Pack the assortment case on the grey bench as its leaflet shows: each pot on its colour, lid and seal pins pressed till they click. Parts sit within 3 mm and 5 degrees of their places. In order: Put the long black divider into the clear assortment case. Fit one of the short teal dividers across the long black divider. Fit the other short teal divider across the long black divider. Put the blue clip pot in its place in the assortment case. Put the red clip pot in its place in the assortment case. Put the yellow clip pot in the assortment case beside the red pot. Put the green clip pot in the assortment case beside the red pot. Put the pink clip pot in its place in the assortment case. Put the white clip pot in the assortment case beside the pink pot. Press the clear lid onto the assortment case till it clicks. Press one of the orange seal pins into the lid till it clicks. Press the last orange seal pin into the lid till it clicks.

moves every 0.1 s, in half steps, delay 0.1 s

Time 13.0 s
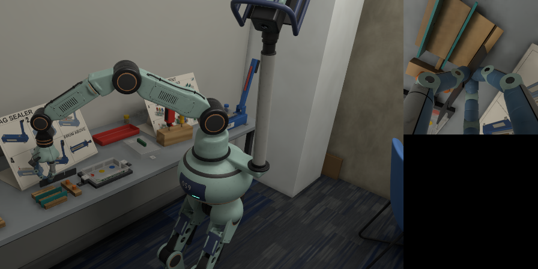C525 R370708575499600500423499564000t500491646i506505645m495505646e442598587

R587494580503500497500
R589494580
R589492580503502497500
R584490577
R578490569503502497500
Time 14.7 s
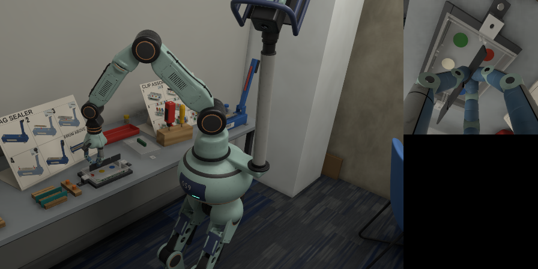C525 R404708606503600503425501566000t500491646i506505645m495505646e455578599

R498510500
R500510500
R500510500
R500510498
R499506498m516488487
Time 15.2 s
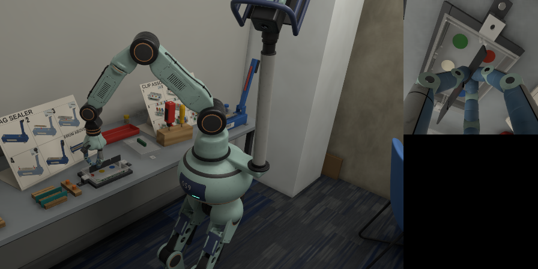C525 R403710606504600503426501567000t500491646i506505645m495505646e454580599

R499506498498500501500
R500508500
R501508502498500501500
R501508502497500503500
R500510500
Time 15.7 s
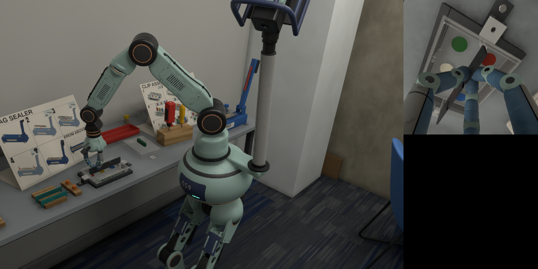C525 R403712606503600501426502567000t500491646i506505645m495505646e453580600

R500510500
R500512500
R500512500
R500512500
R500510500
